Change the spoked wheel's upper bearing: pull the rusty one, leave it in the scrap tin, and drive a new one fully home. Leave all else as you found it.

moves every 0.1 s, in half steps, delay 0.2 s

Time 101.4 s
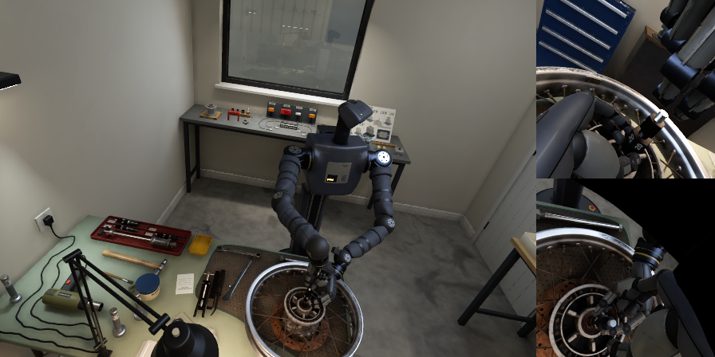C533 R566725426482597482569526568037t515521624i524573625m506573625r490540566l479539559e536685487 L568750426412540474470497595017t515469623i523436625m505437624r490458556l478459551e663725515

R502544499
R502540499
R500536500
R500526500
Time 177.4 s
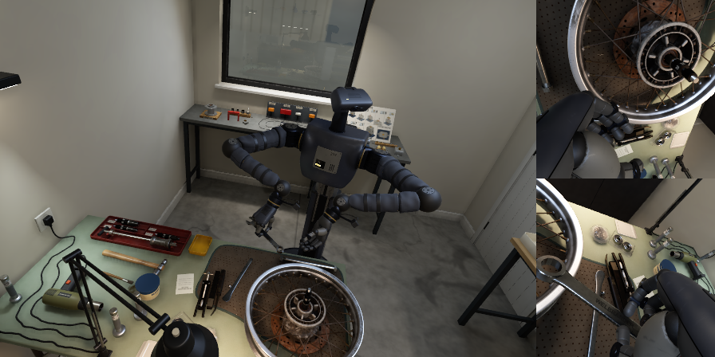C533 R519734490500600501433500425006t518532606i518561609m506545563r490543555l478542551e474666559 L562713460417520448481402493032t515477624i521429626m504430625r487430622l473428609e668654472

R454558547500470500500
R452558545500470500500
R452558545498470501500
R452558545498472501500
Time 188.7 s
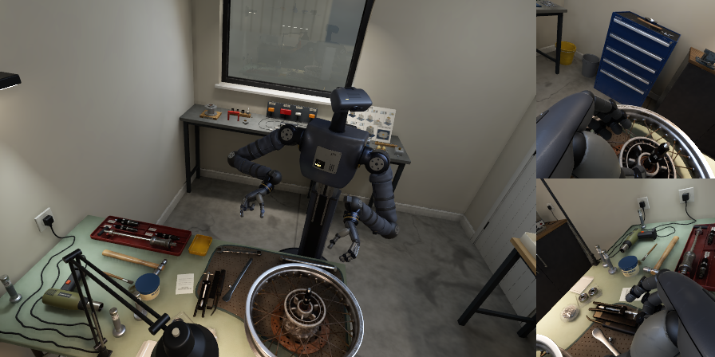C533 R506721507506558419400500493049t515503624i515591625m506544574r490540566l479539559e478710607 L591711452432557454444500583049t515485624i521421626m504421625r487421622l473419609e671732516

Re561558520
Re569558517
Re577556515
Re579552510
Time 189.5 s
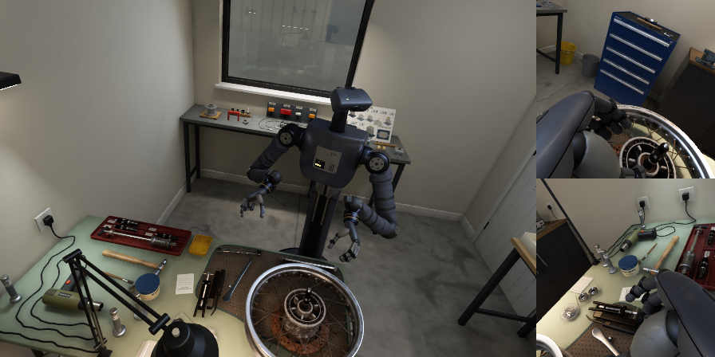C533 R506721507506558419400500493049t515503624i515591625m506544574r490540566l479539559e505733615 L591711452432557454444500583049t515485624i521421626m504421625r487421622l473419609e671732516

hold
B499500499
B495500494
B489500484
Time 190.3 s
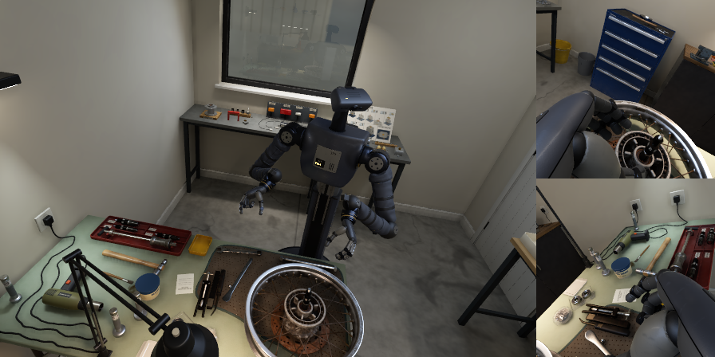C533 R504721515502558418400500498049t515503624i515591625m506544574r490540566l479539559e509733623 L587712456430557458448500585049t515485624i521421626m504421625r487421622l473419609e670732518

B455502439
R501498502 L501500502 B451503432
B448504426
B446504424
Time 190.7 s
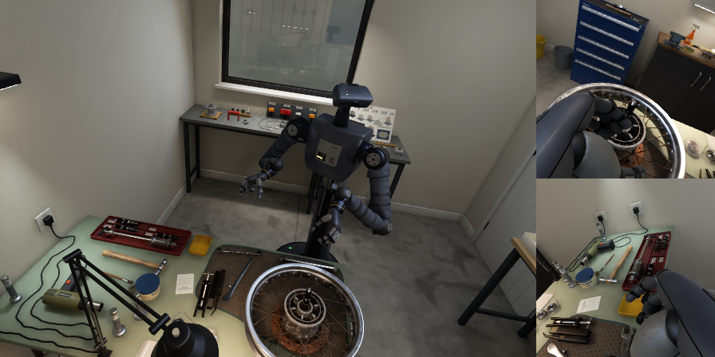C533 R501721548488558419401500514049t515503624i515591625m506544574r490540566l479539559e524733654 L572711476424557470463500593049t515485624i521421626m504421625r487421622l473419609e665732522

B444504425
B444504424
B446504425
B448504428
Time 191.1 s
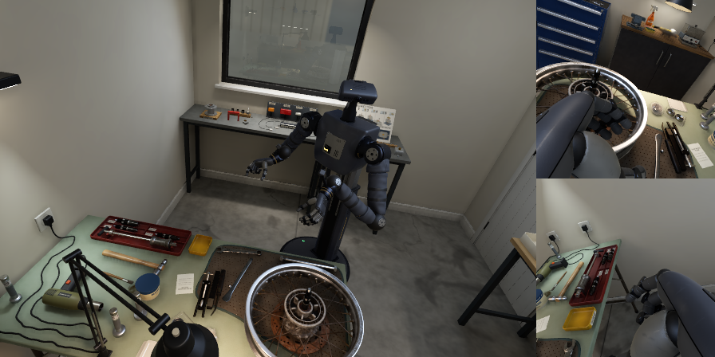C533 R505721588472558423406500534049t515503624i515591625m506544574r490540566l479539559e553733691 L560711503419557486483500598049t515485624i521421626m504421625r487421622l473419609e659732530

B451504434
B456503440
R501500497 B461503448
B467502455
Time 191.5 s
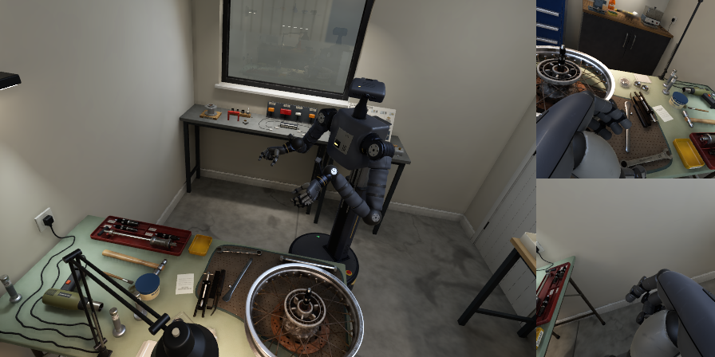C533 R522721636453557433418500557049t515503624i515591625m506544574r490540566l479539559e590733720 L554711540418557507508500600049t515485624i521421626m504421625r487421622l473419609e656732539

L499502496 B474502465
R497502497 L499502496 B481501475
R496502495 B488501485
R496502495 L498502494 B496501493
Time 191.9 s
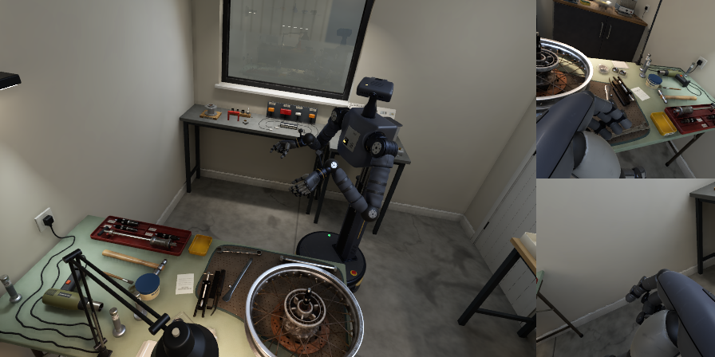C533 R538721660444557440427500568049t515503624i515591625m506544574r490540566l479539559e616733733 L554711560420557519523500597049t515485624i521421626m504421625r487421622l473419609e656732545

B504501493
B510501484
B516500472
L495500504 B523500461
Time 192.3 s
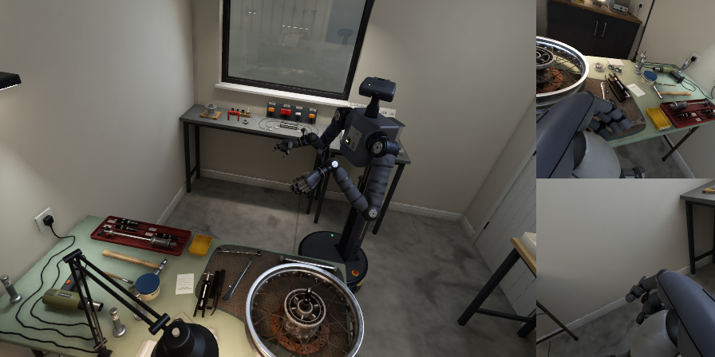C533 R540721663442557442429500570049t515503624i515591625m506544574r490540566l479539559e621733735 L555711563420557521525500597049t515485624i521421626m504421625r487421622l473419609e656732546

B529499453
R496502501 B533499445
L496502501 B538498438
R499500503 B543497431
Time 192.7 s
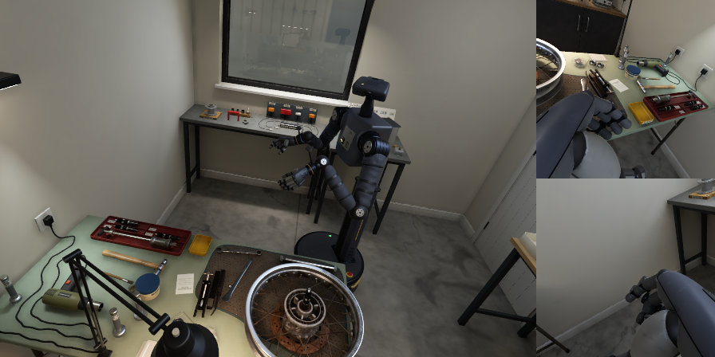C533 R533721673437557448436500577049t515503624i515591625m506544574r490540566l479539559e620733737 L538711572423557528534500594049t515485624i521421626m504421625r487421622l473419609e637732545

R499500504 B546497426
B549496423
L499500503 B551496420
B553495419
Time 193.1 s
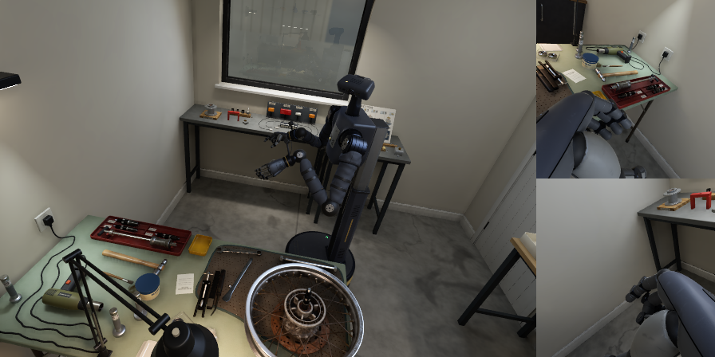C533 R522721696428558461452500588049t515503624i515591625m506544574r490540566l479539559e620733741 L508711595430557543552500586049t515485624i521421626m504421625r487421622l473419609e600732550

B554495418
B554495419
B552495422
B551495425
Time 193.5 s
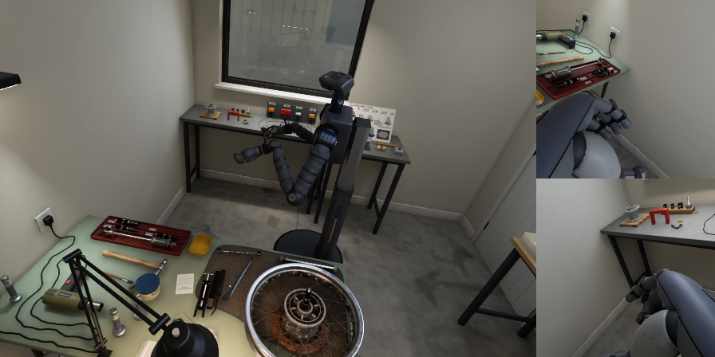C533 R516721722422558477472500596049t515503624i515591625m506544574r490540566l479539559e622733747 L481711627441557557569500572049t515485624i521421626m504421625r487421622l473419609e555732566

B549496430
B545496436
B541496441
B537497448
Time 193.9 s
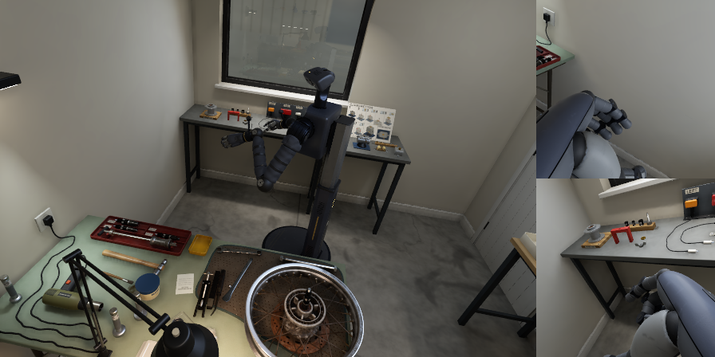C533 R517721757418558499498500600049t515503624i515591625m506544574r490540566l479539559e624733751 L457711675458557570586500551049t515485624i521421626m504421625r487421622l473419609e517732592

B532497457
R501498497 B526498463
L503498495 B521498472
R501498496 B515498481
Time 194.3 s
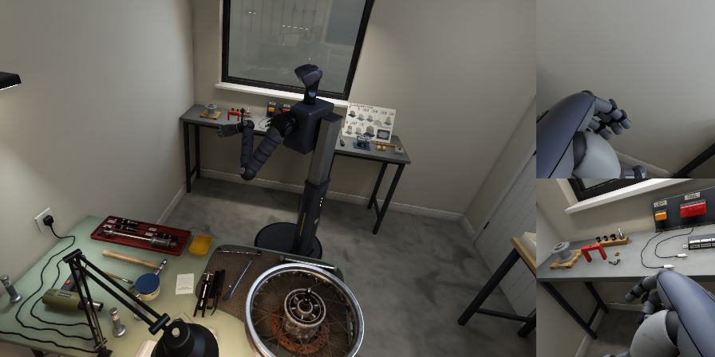C533 R521721779419558513516500599049t515503624i515591625m506544574r490540566l479539559e627733754 L448711709471557577593500536049t515485624i521421626m504421625r487421622l473419609e493732616

L501498496 B508499489
B503499497
R501498496 L503498495 B503499503
B506499510
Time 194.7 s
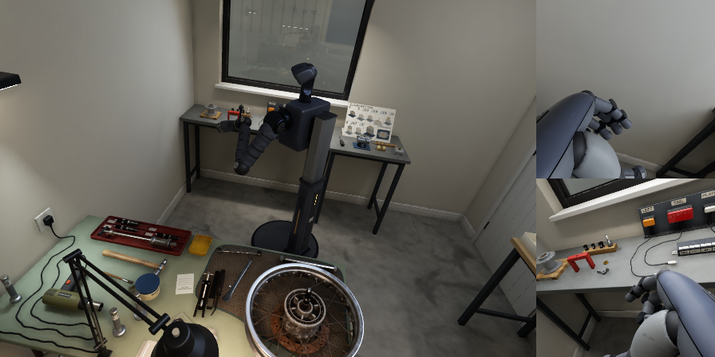C533 R523721787420558518522500598049t515503624i515591625m506544574r490540566l479539559e627733756 L446711721476557578595500530049t515485624i521421626m504421625r487421622l473419609e485732626

B511499518
B516499526
L496502501 B520499535
L497502499 B523500544
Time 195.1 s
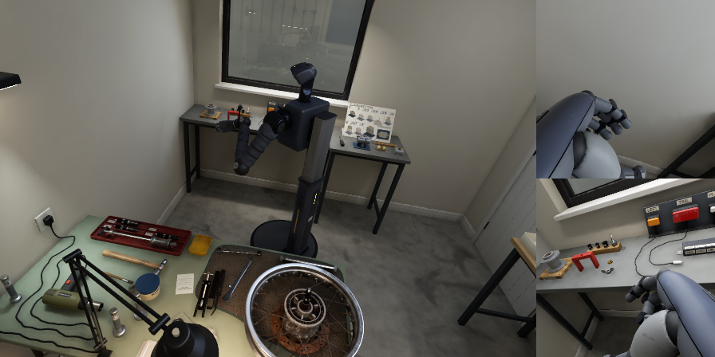C533 R519721786420557516520500598049t515503624i515591625m506544574r490540566l479539559e622733759 L444711719474557578595500532049t515485624i521421626m504421625r487421622l473419609e484732625

R497500499 B527500552
B531501559
L496500499 B534502566
L496502499 B537502571
